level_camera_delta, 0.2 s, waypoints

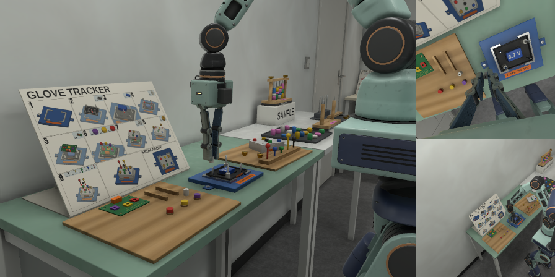R 9 226 866, -1 100 0, 66 1 75, 12. Base. Camera 1147, 0 22 98, 100 -1 0

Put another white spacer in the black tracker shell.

R570500580500467499488 B500501500
